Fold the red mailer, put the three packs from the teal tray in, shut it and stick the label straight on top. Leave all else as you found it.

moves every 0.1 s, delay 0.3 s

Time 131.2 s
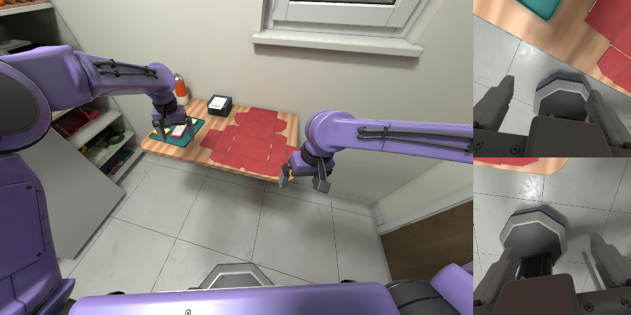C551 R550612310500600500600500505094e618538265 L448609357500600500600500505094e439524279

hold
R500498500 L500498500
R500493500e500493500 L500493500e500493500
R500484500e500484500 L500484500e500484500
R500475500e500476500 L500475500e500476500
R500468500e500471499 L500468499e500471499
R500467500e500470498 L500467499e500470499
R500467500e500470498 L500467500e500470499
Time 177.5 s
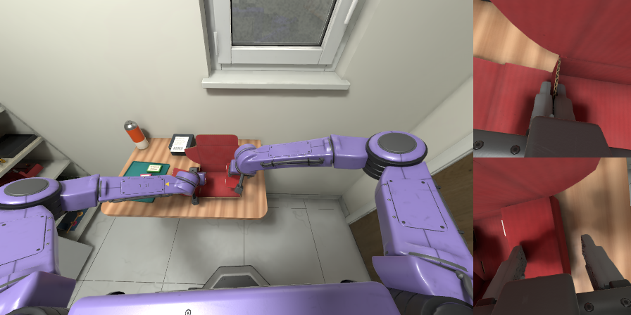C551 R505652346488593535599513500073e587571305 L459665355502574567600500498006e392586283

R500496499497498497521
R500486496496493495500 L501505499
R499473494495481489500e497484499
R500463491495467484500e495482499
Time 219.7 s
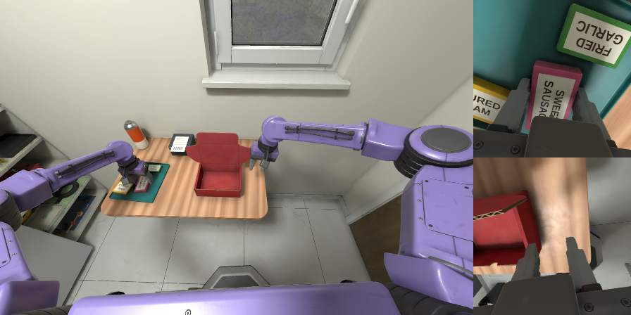C551 R523640346483599501598517498037e598562298 L393670347500600500600500509055e382579271

hold
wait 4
L501486500
L505471499
L524459499500502500500
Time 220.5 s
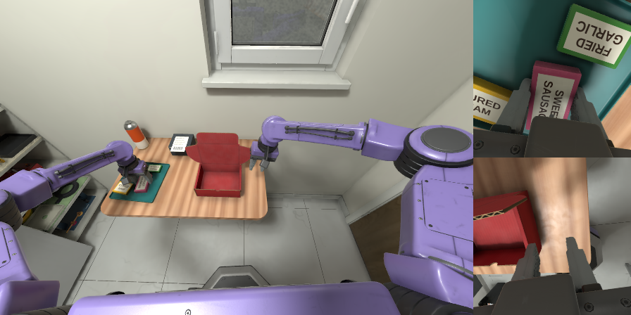C551 R523640346483599501598517498037e598562298 L393670347500600500600500509051e382579271

L546457497500503500500e499484498
L568464496500505500500e505485506
L581472495500505500500e511488514
L587479495500506500500
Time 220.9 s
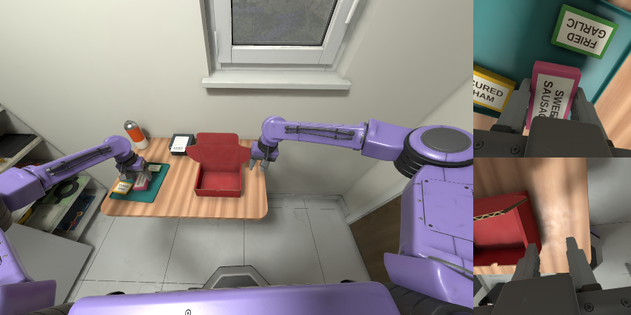C551 R523640346483599501599517498037e598562298 L396661347500600500600500508051e382576270

L590483495500506500500
L590487496e531489533
L591490497500504499500
R500500500 L592495499
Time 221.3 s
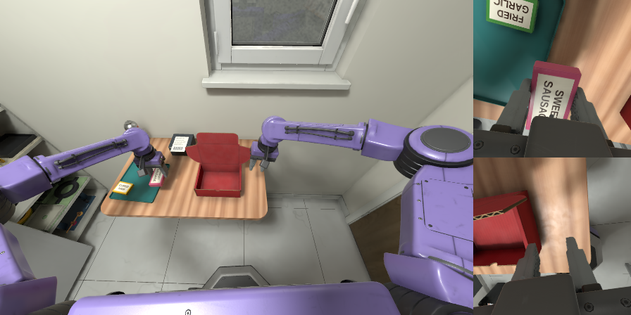C551 R523640346483599501599517498037e598562298 L421652345500600501600500502051e384571273

L592498501e551496539
L592500503e559498539
L592502503e562502535
L591504503e566504531
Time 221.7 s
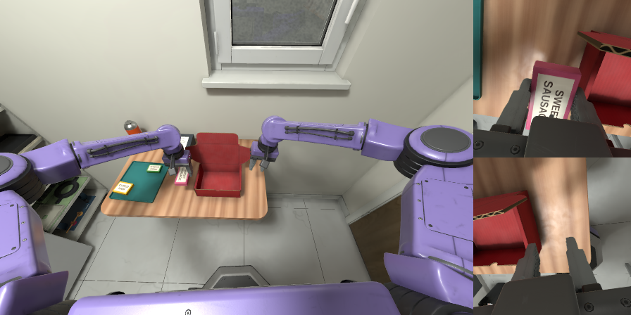C551 R523640346483599501599517498037e598562298 L449650345500600501600500498051e395567284

L586508503e567508526
L565520502e554517519
L539533501
L516544501
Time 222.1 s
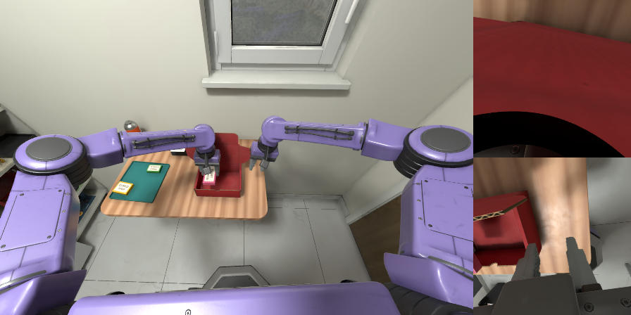C551 R523640346483599501599517498037e597562298 L478650346500600500600500498051e413567296

L504547501
L499540501
L499529500e504519501
L499516500
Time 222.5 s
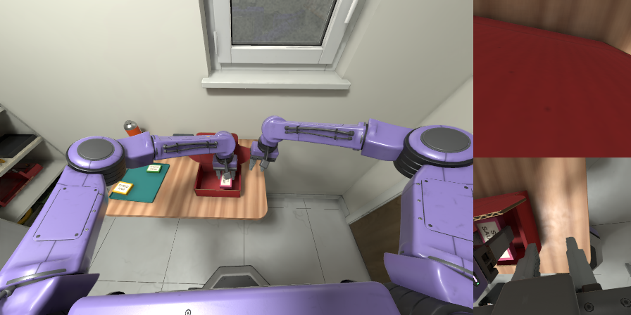C551 R523640346483599501598517498037e597562298 L491660347500600500600500498051e428573301

L500507500500500500500
hold
hold
hold
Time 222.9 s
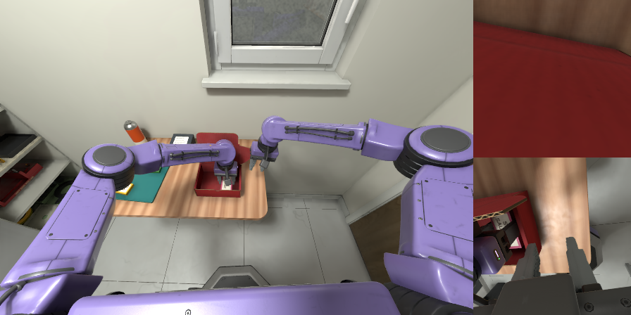C551 R523640346483599501598517498037e597562298 L491669347500600500600500498051e430579301

L500500500500500500508
hold
hold
hold
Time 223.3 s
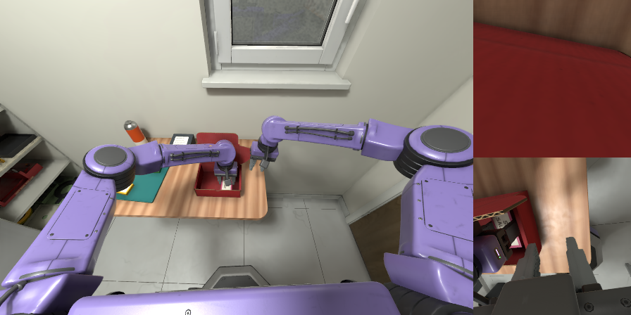C551 R523640346483599501598517498037e598562298 L491670347500600500600500498051e430579301

L500497500
L500483500
L499465500
L498451500e489471497
L492447499e483472495
L469458498e467476490
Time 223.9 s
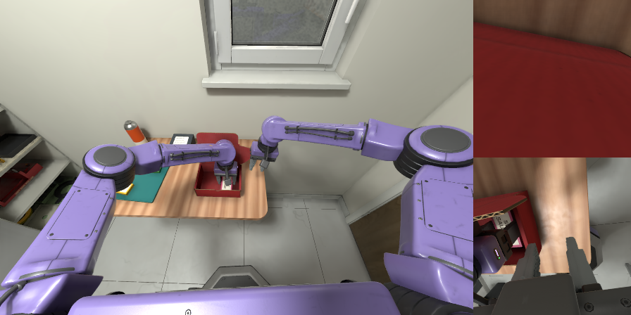C551 R523640346483599501598517498037e598562298 L491669347500600500600500498059e430579301

L442472497e449482483
L419486496e437488476
L408493495e432494469
L405496495499502500500e434499464
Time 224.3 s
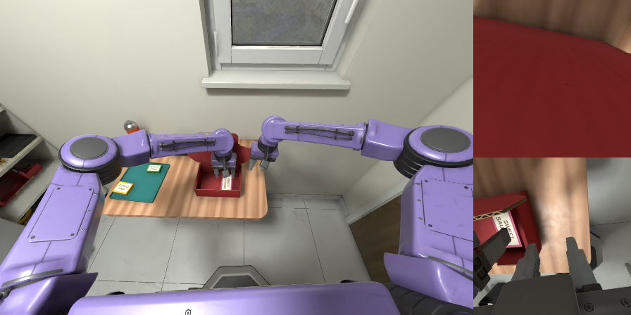C551 R523640346483598501598517498037e597562299 L489654347500600501600500498059e425570300

L405498494499505500500e439504461
L407500494499514501500e444506457
L407503494500524501500e451511458
L408506493500538501500e457514458
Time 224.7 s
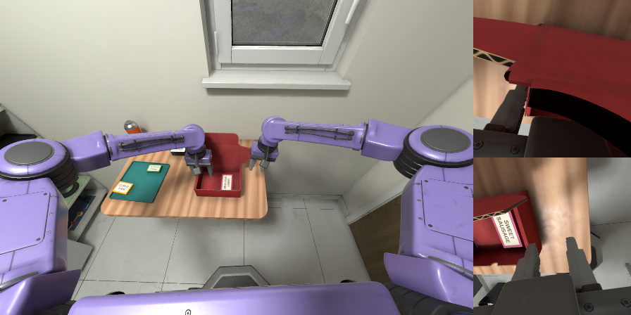C551 R523641346483599501598517498037e598562298 L463650345501600501600499497059e405567291

L409509492500549501500e462516458
L411511492500557501500e468518460
L411511492500561501500e473518462
L412511492500564501500
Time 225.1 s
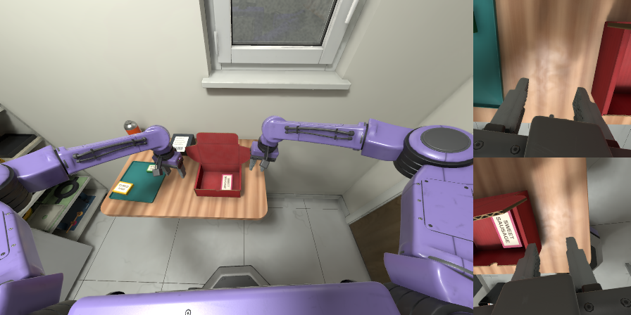C551 R523640346483598501598517498037e598562298 L434650344501600501597500476059e388570277

L412511492499565500500
L412512492500565501500
L414513492500563500500
L429518493500553501500
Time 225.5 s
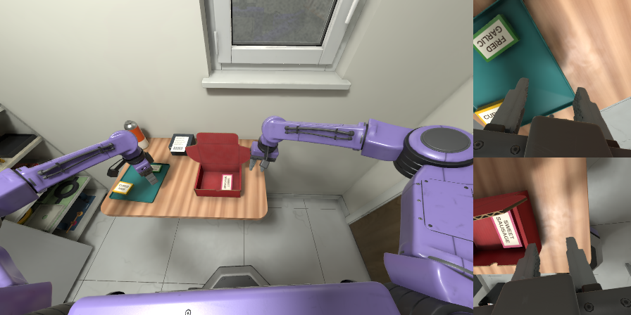C551 R523640346483599501598517498037e598562298 L406653341501600501564500423059e378575265

L447522495500540501500
L469519497500524501500
hold
L495504500
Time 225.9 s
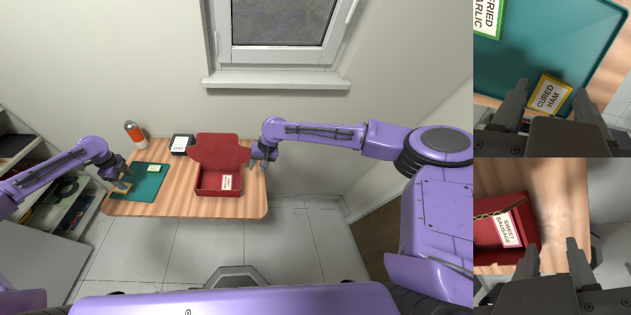C551 R523640346483599501598517498037e598562299 L379657339501600500502500400059e375578259

hold
hold
hold
L502505500501501500510
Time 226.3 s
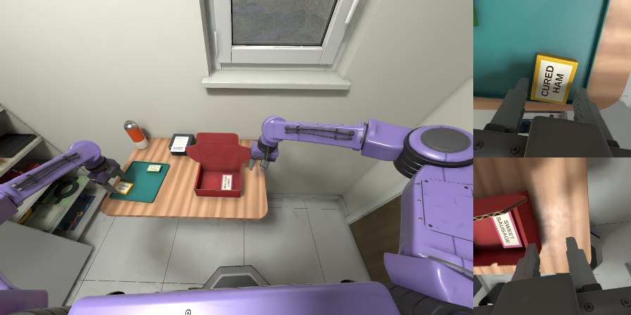C551 R523640346483599501598517498037e598562298 L371662338500600500481500402059e375580259

L503511500
L503519499
L502524500500501500500
L501520500
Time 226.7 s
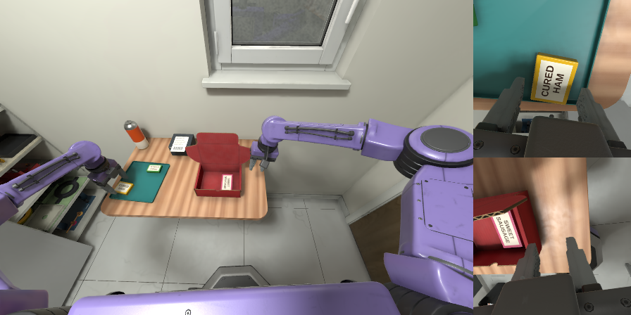C551 R523640346483599501598517498037e598562298 L371662338500600500481500402069e375580259

hold
hold
hold
hold
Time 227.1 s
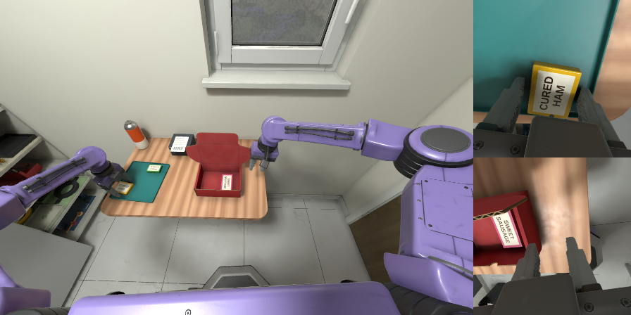C551 R523640346483599501599517498037e598562298 L372669338500600500479500402069e376581260

L501500500500500500497
hold
L500500500500500500497
L500499500
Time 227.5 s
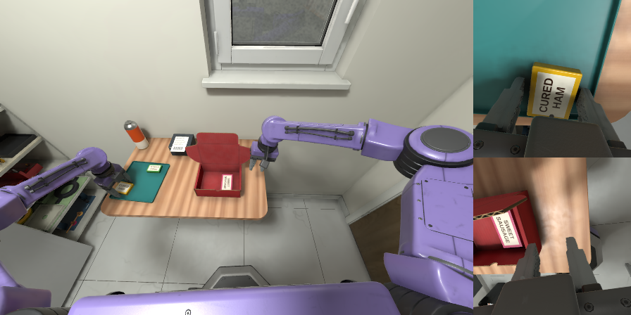C551 R523640346483599501598517498037e598562299 L372670338500600500479500402067e376582261

L500499500500500500497
hold
L500500500500500500497
Le500504499
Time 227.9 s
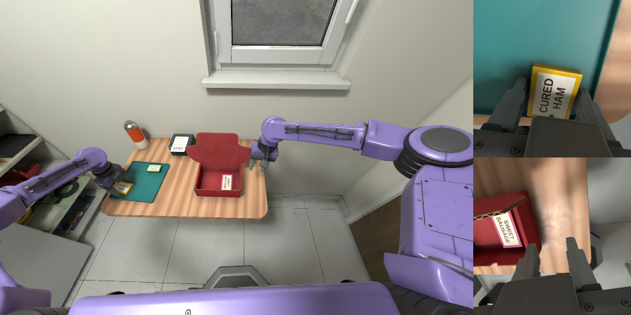C551 R523640346483599501598517498037e598562298 L372670338500600500479500402060e376582261

L500500500500500500497
L500500499
L500500499500500500497
hold
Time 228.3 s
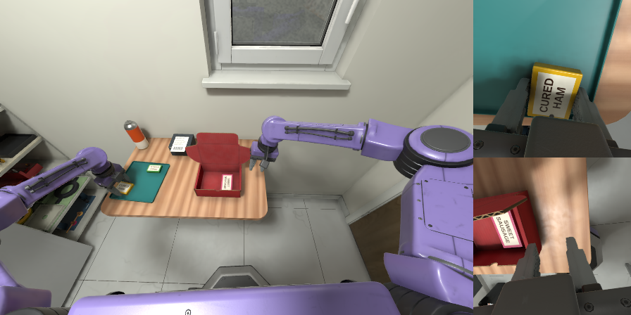C551 R523641346483599501598517498037e598563298 L372670338500600500479500402055e376582261

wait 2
L501485500500499500500
L506471501500496500500
L526460503501481500500
L550460504500464500500
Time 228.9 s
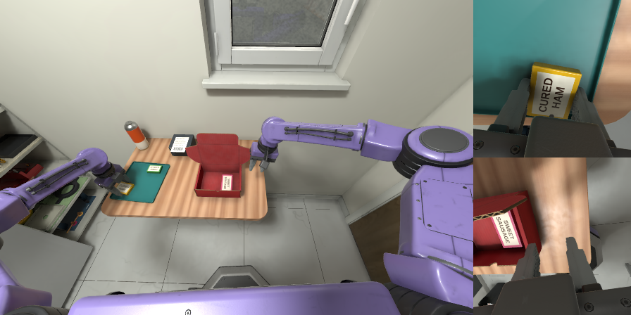C551 R523641346483599501599517498037e597563299 L372671338500600500479500402054e376583260

L572468506500447500500
L584477507499437500500e508489516
L591483508500432500500
L594486508500430500500
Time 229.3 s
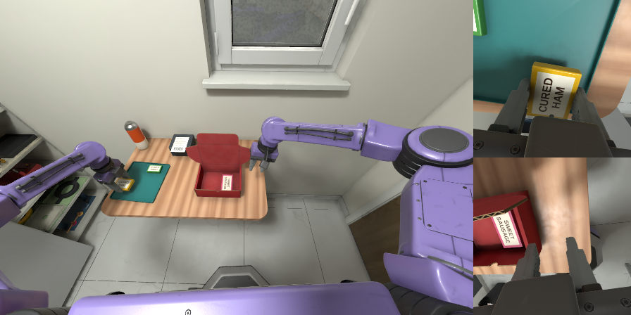C551 R523641346483599501599517498037e598563299 L378661339500600501495501400054e375580258

L594487508500430500500
L594488508500432500500e531483543
L594490508500439500500e536485544
L594492507500448499500e542486545
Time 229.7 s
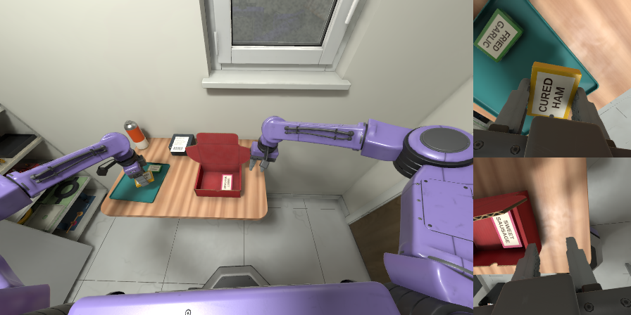C551 R523641346483599501599517498037e598562298 L405654341500600501560501420054e378575265

L595495507500463499500e548489545
L594498507500477499500e555490544
L594503507500488499500e560497542
L589508507e560502536
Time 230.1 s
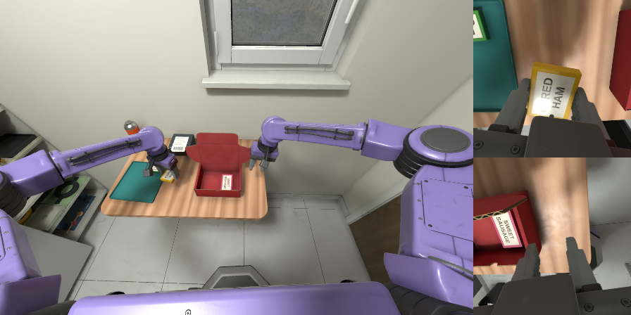C551 R523641346483599501599517498037e597562298 L435650344499600500597501476054e389570279

L566521505e548513527
L540534503
L517545501
L504548501
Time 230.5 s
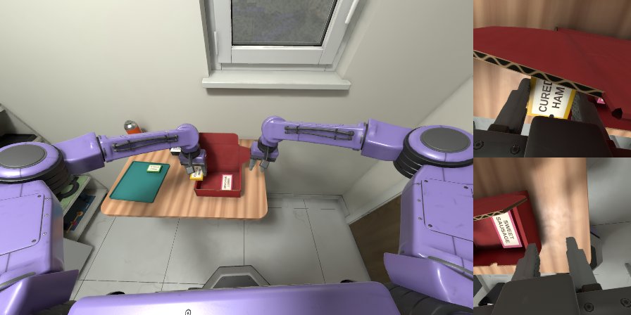C551 R523641346483599501599517498037e597562298 L464651346499600499600501497054e406568292

L500541500
Re500500500 L499529500e504518502
L500516500
hold
